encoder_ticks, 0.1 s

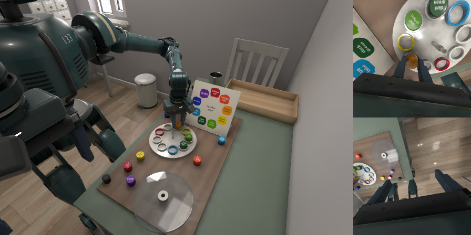R joints 116 47 -91 98 -70 105 -126, 438 -221 338, 0 0 -100, 0 -100 0, 110. L joints 55 61 -70 119 70 -88 14, 378 256 51, 0 0 -100, -65 -76 0, 28. Torso joints 370. Base. Camera 653 -244 566, -38 67 -64, 87 49 0
3366,2584,1012,3168,1257,3240,613,110,2674,2740,1254,3398,2848,1042,2212,28,370,0,0,2048

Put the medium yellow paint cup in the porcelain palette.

3366,2584,1012,3168,1257,3240,614,110,2667,2739,1251,3394,2840,1051,2211,25,370,0,0,2048
